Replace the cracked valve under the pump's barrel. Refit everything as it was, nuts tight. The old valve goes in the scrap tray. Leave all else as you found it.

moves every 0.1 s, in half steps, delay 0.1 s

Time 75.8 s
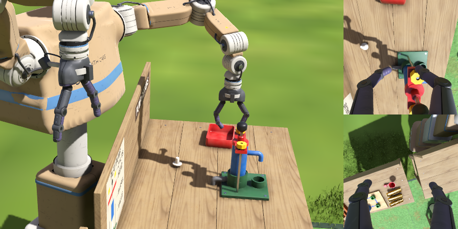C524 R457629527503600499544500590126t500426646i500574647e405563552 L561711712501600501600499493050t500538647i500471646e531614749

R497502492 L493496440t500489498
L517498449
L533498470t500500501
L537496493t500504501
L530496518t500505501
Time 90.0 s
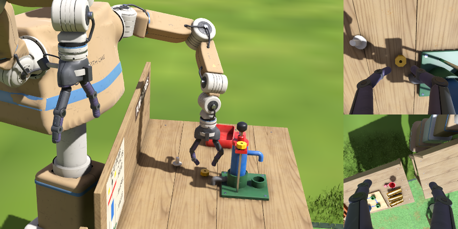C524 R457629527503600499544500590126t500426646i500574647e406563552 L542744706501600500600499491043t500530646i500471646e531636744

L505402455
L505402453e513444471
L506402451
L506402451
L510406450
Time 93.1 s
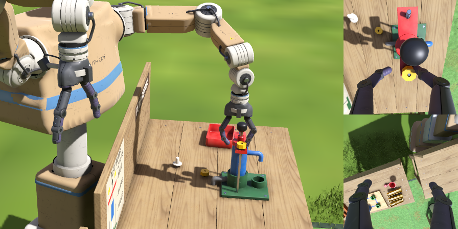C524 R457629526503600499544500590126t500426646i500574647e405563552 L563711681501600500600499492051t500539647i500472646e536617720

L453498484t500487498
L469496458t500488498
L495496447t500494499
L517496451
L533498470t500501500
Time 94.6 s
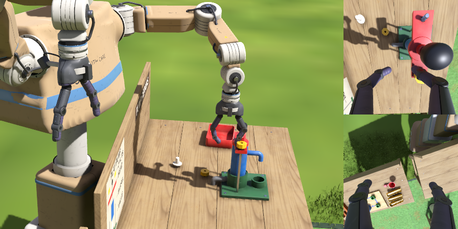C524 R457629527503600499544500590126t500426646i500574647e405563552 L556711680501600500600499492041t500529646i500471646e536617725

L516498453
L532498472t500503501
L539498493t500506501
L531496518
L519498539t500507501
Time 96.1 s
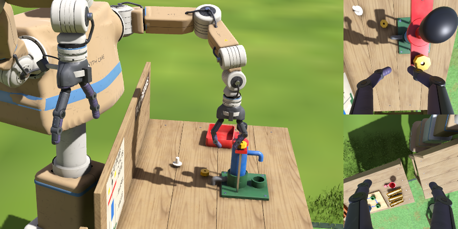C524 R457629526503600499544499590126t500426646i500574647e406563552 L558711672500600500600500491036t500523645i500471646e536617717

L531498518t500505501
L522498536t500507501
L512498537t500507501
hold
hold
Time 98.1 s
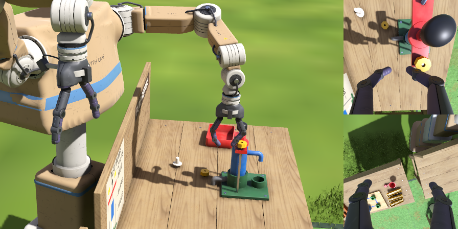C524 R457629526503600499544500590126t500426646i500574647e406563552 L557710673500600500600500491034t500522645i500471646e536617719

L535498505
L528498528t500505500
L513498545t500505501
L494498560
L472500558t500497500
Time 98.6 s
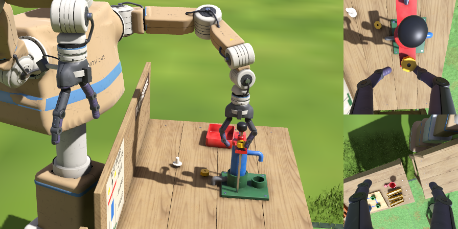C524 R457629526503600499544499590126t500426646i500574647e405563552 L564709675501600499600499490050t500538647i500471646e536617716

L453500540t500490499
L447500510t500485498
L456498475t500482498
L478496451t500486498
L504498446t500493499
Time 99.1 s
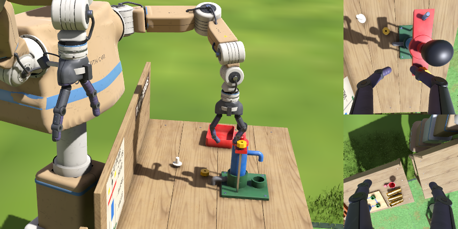C524 R457629527503600499544500590126t500426646i500574647e405563552 L556710679501600500600499492039t500526645i500471646e536617724

L522500459t500499500
L534498479t500504501
L535496505t500506501
L528496528t500507501
L514498546t500508501
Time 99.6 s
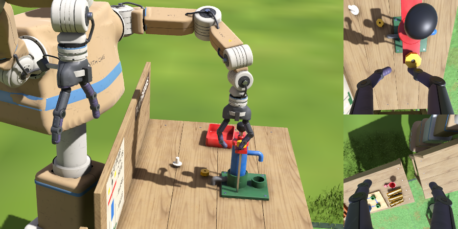C524 R457629526503600499544500590126t500426646i500574647e405563552 L562710672500600500600500491038t500525645i500471646e536618714

L494498560t500505501e504490546
L473500560
L453500540t500491500
L448498506t500486499
L456498475499500502500t500484498
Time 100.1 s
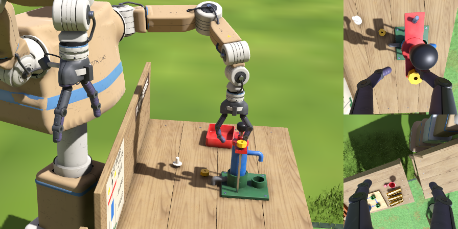C524 R457629527503600499544500590126t500426646i500574647e405563552 L560710682501600500600499492053t500541647i500471646e536616724

L476498450t500485498
L502498445
L524498460
L535498481t500503501
L543498506t500506501
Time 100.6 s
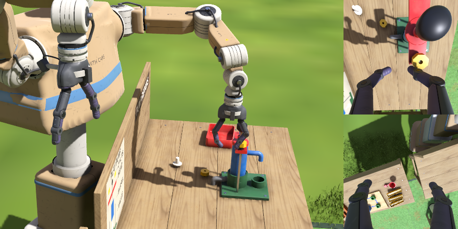C524 R457629526503600499544499590126t500426646i500574647e406563552 L559710672500600500600500492036t500523645i500471646e536617716

L549496529t500506501
L544498541t500506501
L525498529
L506498511t500501500
Lt500499500
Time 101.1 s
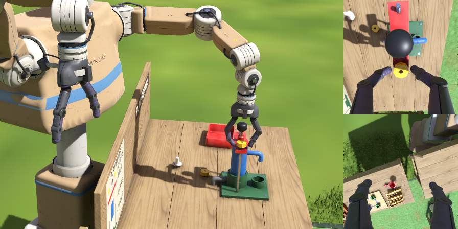C524 R457629526503600499544500590126t500426646i500574647e405563552 L569710677500600500600500492043t500531646i500471646e536618714

hold
hold
hold
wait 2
L497496503500514500500t500499500i500501501
L497496501500528500500i500499500
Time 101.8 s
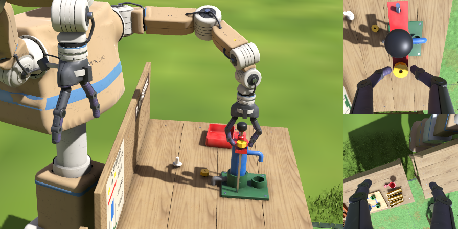C524 R457629526503600499544500590126t500426646i500574647e405563552 L569710676500600500600500492042t500530646i500471646e536618714

L497496501500542500500t500492498i500509498
L497498503500548500500t500494500i500505500
L497498503500534500500t500495500
L497498501500514500500t500497501i500503501
Lt500494498i500508498
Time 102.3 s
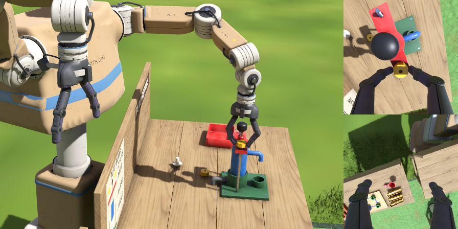C524 R457629526503600499544500590126t500426646i500574647e405563552 L569710676500600500592500461031t500523646i500476646e535616713

L497498503500492500500t500484494i500523491
L497498503500454500500t500483493i500525490
L497496503500414500500t500484494i500523491
L497496503500390500500i500522492
L497498503500394500500i500521492
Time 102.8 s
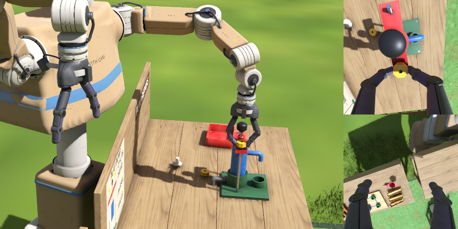C524 R457629526503600499544500590126t500426646i500574647e405563552 L569710676500600500599500488025t500521645i500479646e536618714

L497496503500432500500t500485495
L497492503500472500500t500486495i500520493
hold
Lt500487495i500519493
Li500518494
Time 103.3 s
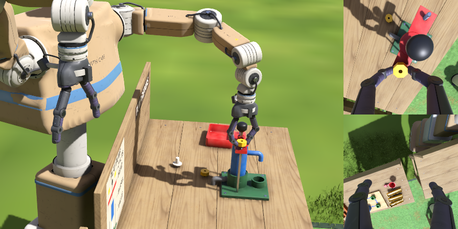C524 R457629526503600499544500590126t500426646i500574647e405563552 L569709676500600500592500538025t500521645i500479646e536620714

Lt500488496
L495492502i500517494
L490474503500502500500e500476500
L481458504500506500500t500489496i500516494e499458508
L455464504500518500500i500515495e500466523
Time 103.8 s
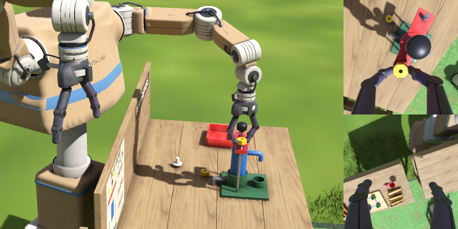C524 R457629526503600499544500590126t500426646i500574647e405563552 L568706676500600500593500537025t500521646i500479646e536618715

L433482508500530500500i500514495e501482537
L424498509500536500500t500490497e501492537
L424502509499538502500e499492530
L429510507499538502500e499498519
L436518505499538502500e500506511
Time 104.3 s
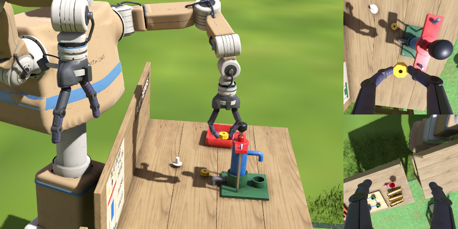C524 R457629526503600499544500590126t500426646i500574647e406563552 L551704678501600500599500510025t500521646i500479646e536612724

L444534506499528502500e502520505
L453554506500518500500i500513496e504536500
L470578506500508500500e504558491
L484596502e501574487
L495606502t500491497e498576478
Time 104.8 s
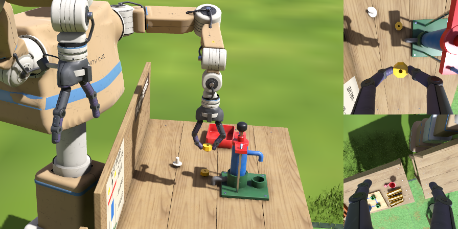C524 R457629526503600499544500590126t500426646i500574647e406563552 L540718679500600500600500492026t500521646i500479646e536619725

L497606503i500512496
L499604504t500492497
L497604501
L499594502
L499578502
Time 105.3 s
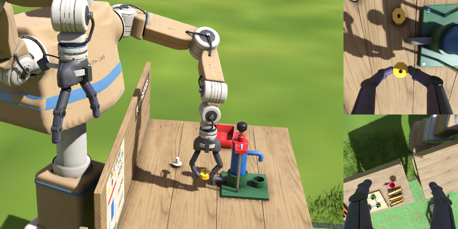C524 R457629526503600499544500590126t500426646i500574647e406563552 L540746679499600500600501492026t500521646i500479646e534638720

L499554502t500490497i500514496
L497534501t500492498i500511497
L499514502500502500500t500497499i500504499
L499502502t500501500i500499500
Lt500504500i500497500
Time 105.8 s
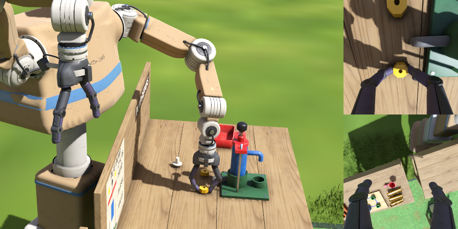C524 R457629526503600499544500590126t500426646i500574647e406563552 L540757679499600500600501491027t500521646i500478646e531647716

Lt500505500i500495500
Lt500507500i500493500
Li500495500
hold
hold
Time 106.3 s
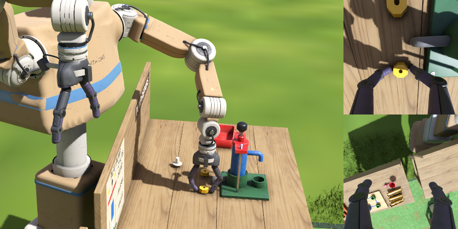C524 R457629526503600499544500590126t500426646i500574647e406563552 L540757679500600500600500491041t500529646i500471647e531647716

L499464502
L499432504t500504500i500496500
L500414504498514499500
L500420506500530500500e517440513
L502424507500538500500
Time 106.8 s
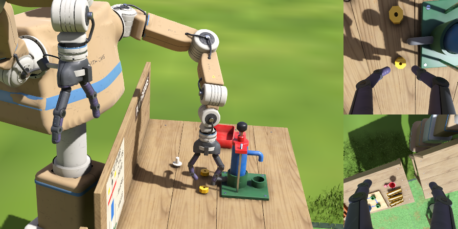C524 R457629526503600499544500590126t500426646i500574647e406563552 L540744679500600499599500485048t500533646i500468647e534640720

L504422506500540500500
L502422507502540501500
L502420507502540501500
L502420507500540500500
L503422508499540502500
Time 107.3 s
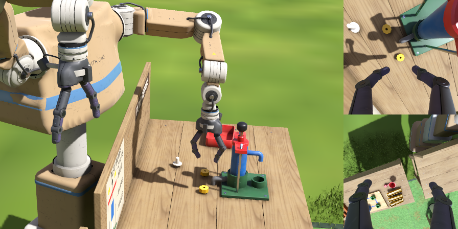C524 R457629526503600499544500590126t500426646i500574647e406563552 L541724681501600500587499451050t500533646i500467647e536625724

L503422508501540503500
L503422508502540501500
L503426508500540500500e493444508
L507430509500540500500
L514436509500540500500
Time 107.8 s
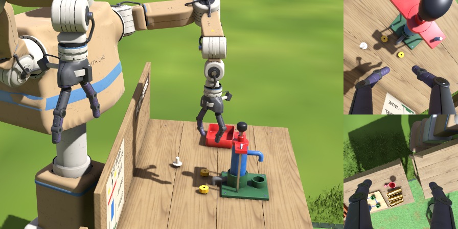C524 R457629526503600499544500590126t500426646i500574647e406563552 L542705682500600499564499424050t500533646i500467647e535611729

L522444510502540501500
L531454514502540501500
L539466517499540502500
L549476519499542502500
L556484521500540500500
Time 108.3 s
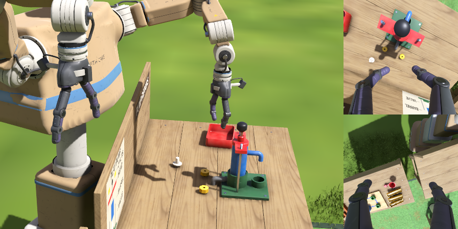C524 R457629526503600499544500590126t500426646i500574647e406563552 L550693685500600499533500406050t500533646i500467647e533602732

L560492521501540498500
L562496522501540498500
L565496521501540498500
L559496520499536497500
L535498514499524497500e506514485
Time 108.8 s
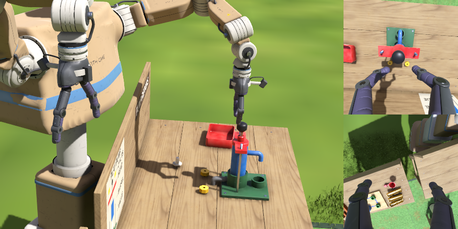C524 R457629526503600499544500590126t500426646i500574647e406563552 L567692690500600500499500400050t500533646i500467647e533601729

L512498507
hold
hold
hold
hold
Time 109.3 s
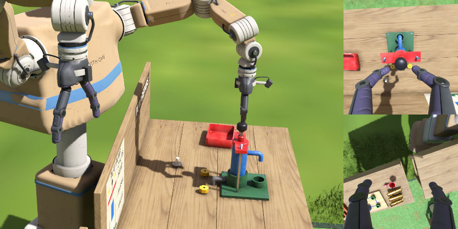C524 R457629526503600499544500590126t500426646i500574647e405563552 L570692691500600500492500400050t500533646i500467647e534602728

L497520501
L497540501
L497544503
L499532504500500500500t500494500i500506500
L499518504t500498500i500504500
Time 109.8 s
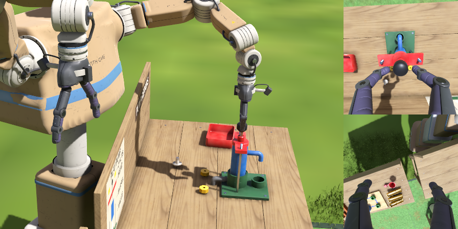C524 R457629526503600499544500590126t500426646i500574647e406563552 L570699691500600500492500400049t500533646i500467647e535606728

Lt500489498i500517496
L497498501500500500500t500495500i500505500
Li500504500
Lt500497500i500505500
Lt500486495i500522492
Lt500476490i500535483
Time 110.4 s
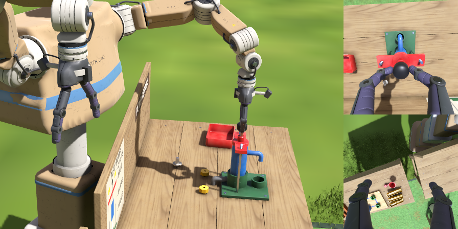C524 R457629526503600499544500590126t500426646i500574647e406563552 L570701691500600500492500400031t500525646i500478646e535608727

Lt500474489i500537481
L497492501t500473489i500538481
L496470500t500479492i500530486
L496446500t500485495i500521492
L497430501t500489497i500517494
L497418501t500487496i500520493
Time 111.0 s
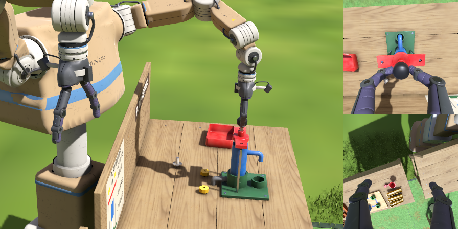C524 R457629526503600499544500590126t500426646i500574647e406563552 L570694691500600500492500400029t500524645i500478646e534605728

L496410500t500484495i500524491
L491408495t500481493i500527489
L471426474t500478492i500531486
L446454451t500476490i500534483e488466476
L427478434t500474489i500536481e490474470
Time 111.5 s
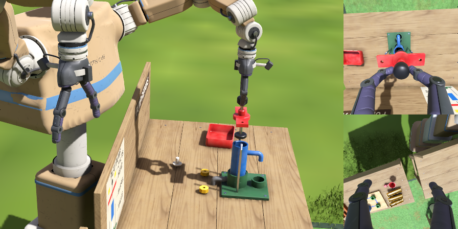C524 R457629526503600499544500590126t500426646i500574647e406563552 L567675688500600500492500400029t500524645i500479646e531594728

L420492429t500475489i500535482e490478464
L420502429i500535483e494486459
L421502427t500476490i500534483e494492453
L422504429
L420510429
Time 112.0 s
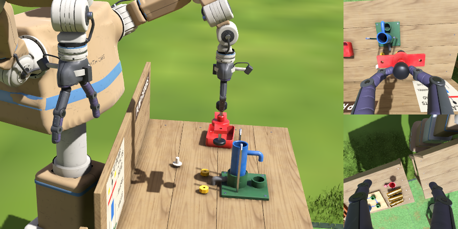C524 R457629526503600499544500590126t500426646i500574647e406563552 L547674669500600500492500400029t500524645i500479646e528588720

L427526433
L433546440
L446570451
L463586469
L480596486
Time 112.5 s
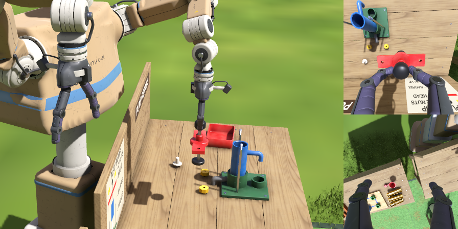C524 R457629526503600499544500590126t500426646i500574647e406563552 L531686654500600501492501400029t500524645i500479646e528594705

L491602496
L495602502
L499602504
L499594504
L499578504
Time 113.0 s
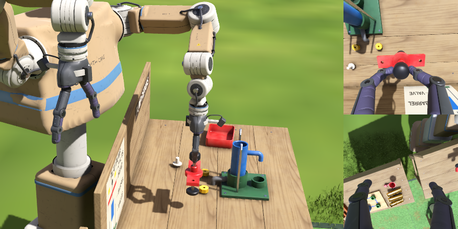C524 R457629526503600499544500590126t500426646i500574647e406563552 L529713652499600500492500400029t500524645i500479646e531612698

L499544504
L500514504
hold
L499496504
L499498502
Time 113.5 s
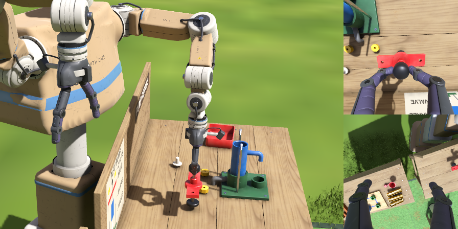C524 R457629526503600499544500590126t500426646i500574647e406563552 L529722652500600500492500400029t500524645i500479646e531620696

L497506501
L497516501
L497518503
L499516504t500482493i500527488
Lt500494498i500510497
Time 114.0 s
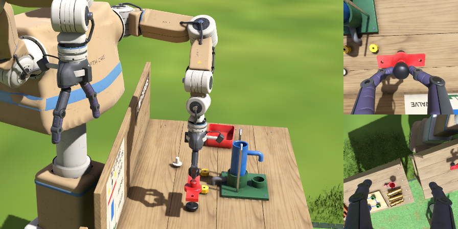C524 R457629526503600499544500590126t500426646i500574647e406563552 L529725652500600500492500400029t500524645i500479646e531622695

Lt500501500i500499500
L499496502t500503500i500497500
Lt500504500i500495500
Lt500510500i500489500
Lt500508500
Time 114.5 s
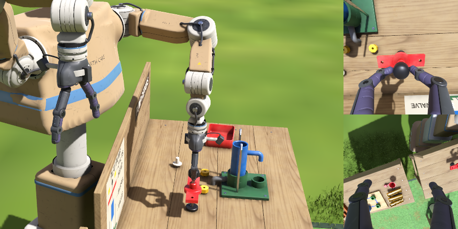C524 R457629526503600499544500590126t500426646i500574647e406563552 L529726652500600500492500400037t500528645i500475646e531623695

Lt500505501
Li500497501
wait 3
L500498504
hold
hold
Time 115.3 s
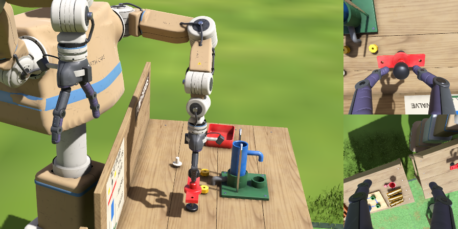C524 R457629526503600499544500590126t500426646i500574647e406563552 L529726652500600500492500400052t500535646i500466647e531623695

hold
L499464504t500507500i500493500
L502434505500498500500
L510428512500490500500
L519444522500482500500
L528460532502472501500
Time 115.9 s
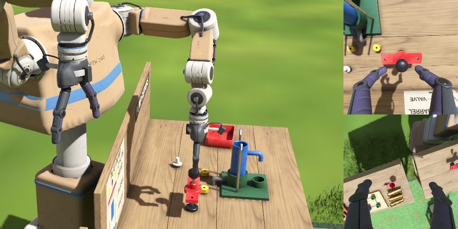C524 R457629526503600499544500590126t500426646i500574647e406563552 L530716653500600500494500400064t500541646i500460647e532616698

L534468539499464502500
L539476543500460500500
L540478545500460500500
L541478544502460501500
L542478542500460500500
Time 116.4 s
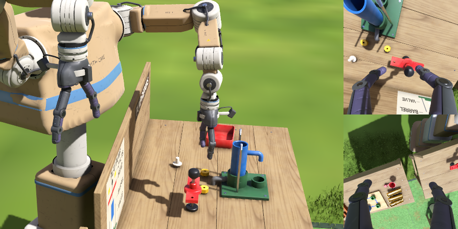C524 R457629526503600499544500590126t500426646i500574647e406563552 L539709662500600500525500403066t500541646i500459647e534612709

L541480544500462500500
L542484546500462500500
L549486551501466498500
L555490557501472498500
L564496567500480500500
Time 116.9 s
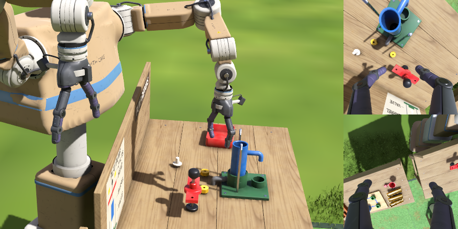C524 R457629526503600499544500590126t500426646i500574647e406563552 L551704673500600499556500417066t500541646i500459647e535611720

L573502573500486500500
L569506571501488498500
L558506561501490498500
L534502539
hold
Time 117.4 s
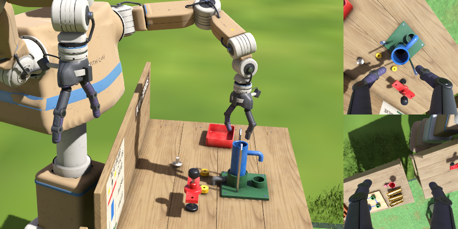C524 R457629526503600499544500590126t500426646i500574647e406563552 L568705690500600500567500426066t500541646i500459647e536612727

hold
hold
hold
hold
L496498499
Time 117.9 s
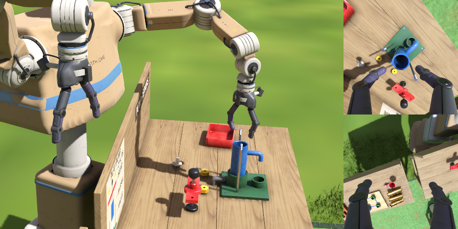C524 R457629526503600499544500590126t500426646i500574647e406563552 L570705691500600500567500426066t500541646i500459647e536613728

hold
hold
hold
L497522501
L497546501
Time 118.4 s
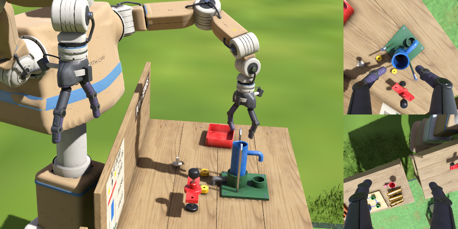C524 R457629526503600499544500590126t500426646i500574647e406563552 L570706691500600500567500426066t500541646i500459647e536613727

L497556503
L499552504
L497544503
L497534501t500494500i500506500e502520484
L497518501t500496499i500506499
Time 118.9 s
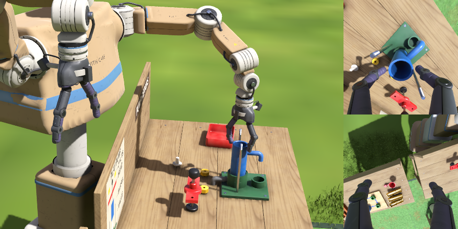C524 R457629526503600499544500590126t500426646i500574647e406563552 L570719691500600500567500426066t500541646i500459647e536621725

Lt500484497i500524495
Lt500495500i500505500
L499496502500500500500t500499500
Lt500484497i500522495
Lt500471490i500542482
